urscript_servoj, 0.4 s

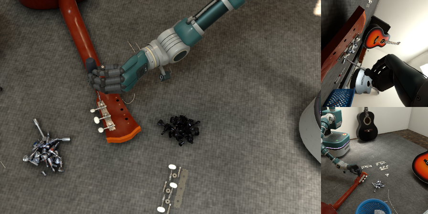R joints 16 66 -47 66 72 34 -72, 585 -565 146, 75 -64 -16, 66 73 17, 19, tips 4 28 123, 21 61 125, 3 63 126, -13 63 123, -27 63 109. Torso joints 8. Camera 823 -87 1004, -34 -33 -88, -80 60 8
servoj([0.2759, 1.1474, -0.8172, 1.1478, 1.2577, 0.5898, -1.2597])
rq_move(205)
set_thumb([0.004, 0.028, 0.123])
set_index([0.021, 0.061, 0.125])
set_middle([0.003, 0.063, 0.126])
set_ring([-0.013, 0.063, 0.123])
set_little([-0.027, 0.063, 0.109])
set_torso([0.008])

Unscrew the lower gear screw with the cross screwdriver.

servoj([0.5324, 1.0660, -1.1244, 0.6721, 0.6281, 1.0596, -0.5964])
rq_move(246)
set_thumb([0.009, 0.050, 0.117])
set_index([0.021, 0.051, 0.122])
set_middle([0.004, 0.057, 0.124])
set_ring([-0.013, 0.059, 0.121])
